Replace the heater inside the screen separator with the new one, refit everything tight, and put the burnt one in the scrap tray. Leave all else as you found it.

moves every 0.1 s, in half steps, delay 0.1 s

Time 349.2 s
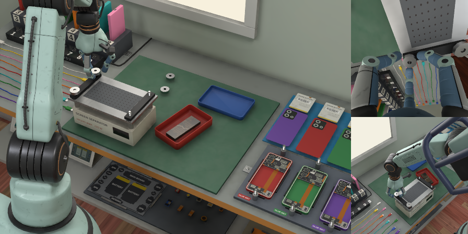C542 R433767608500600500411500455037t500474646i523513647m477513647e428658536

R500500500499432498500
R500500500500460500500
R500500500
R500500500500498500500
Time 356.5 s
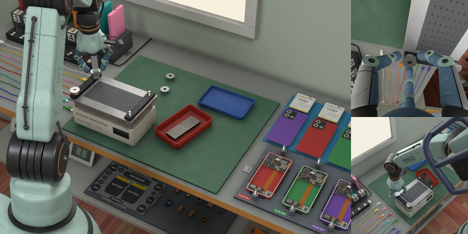C542 R433767608500600500433500426037t500473646i523513646m477513647e428658536

R500500500500488500500
hold
hold
Rt500504500i496498500m505497500
R500500500500502500500
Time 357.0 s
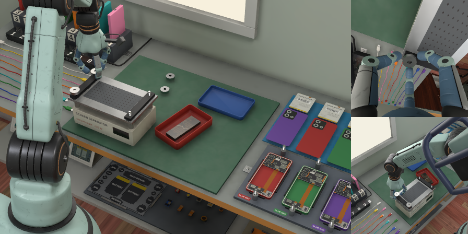C542 R433767608500600500437500422035t500474646i522513646m478513647e428658536

R500500500500506500500i496498500
R500500500500512500500t500504501i496497500m505497500
R500500500500528500500t500504501i496497500m501500500
R500500500500548500500t500504500i496497500
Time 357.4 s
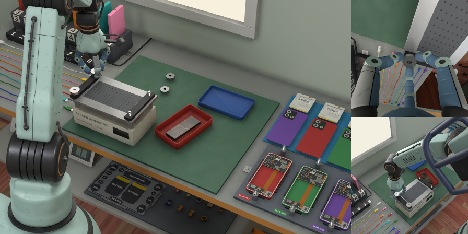C542 R433767608500600500429500430026t500479647i518510647m482511647e427658536

R501500502500576500500t500502499i497499499m504497498
R500500500500598500500t500507497i491496496m511492495
R500500500500606500500t500510495i486494492m515490492
R500500500500610500500t500511495i484493492m516490492
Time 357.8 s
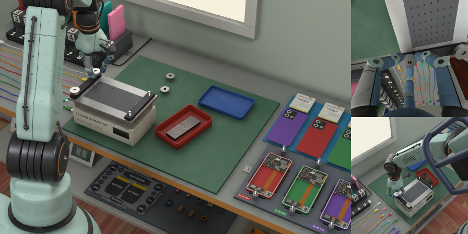C542 R433767608500600500400500491024t500480647i518509647m483510647e427658536

R500500500501608502500t500512494i483493491m516490491
R500500500501608502500t500512494i482492491m517490491
R500500500501610502500
R500500500500608500500m517491491
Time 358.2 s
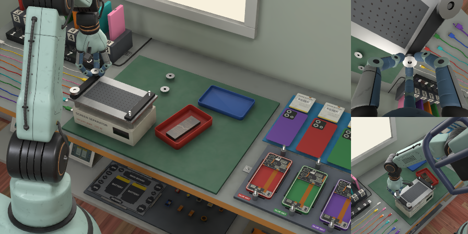C542 R433768608500600500426500567023t500480646i518509646m483509646e428658536

R500498500498608501500
R500498500501608502500
R500500500501608502500
R498500501501608502500
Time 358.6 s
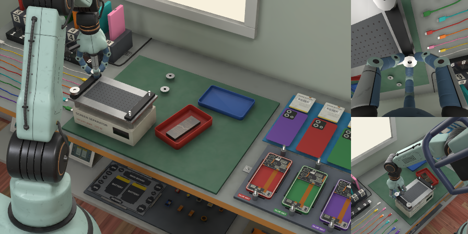C542 R433768608500600500499500600023t500481646i518509646m484509646e428658536

R498498501500610500500
R500498500500610500500i482493491
R500500500501610502500
R500500500501608502500
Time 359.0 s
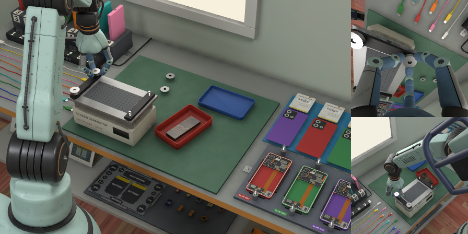C542 R433768608500600500574500567023t500480646i518509646m483509646e428658536

R501498502500608500500
R501498502500610500500
R501500502501608502500
R501500502501610502500
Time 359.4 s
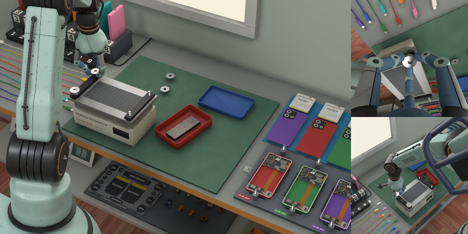C542 R433768608500600500600500491023t500480646i517509646m483509646e428658536

R501498502500608500500
R501498502500608500500
R501500502501608502500
R501500502503606501500
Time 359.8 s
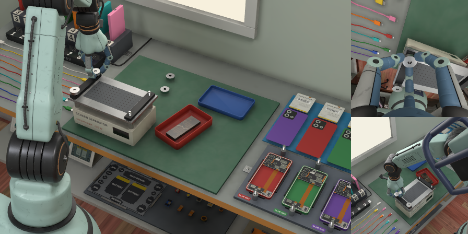C542 R433768608499600500561500420023t500481646i517509646m483509647e428658536

R502498499500590500500
R502498499500570500500t500512495i482493490m518492491
R502500499500538500500
hold
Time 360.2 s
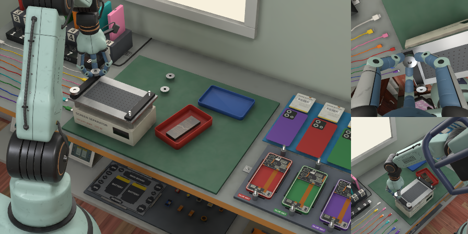C542 R433768608500600500513500401023t500480646i517509646m483509647e428658536

R500498500500502500500
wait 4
R502498499
hold
hold
Rt500506498i490497496m509496496
R502498499500494500500t500501500i499500500m501500500
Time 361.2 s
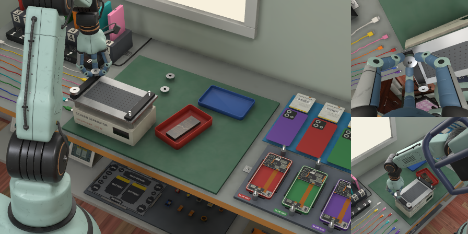C542 R433768608500600500512500401023t500480646i517509646m483510647e428658536

R502498499499470498500t500498500i502501500m498501500
R502498499499442498500t500496500i504502500m497502500
R500500500500418500500t500495499i505503499m496504499
R500500500500400500500t500495500i504503500m496504499
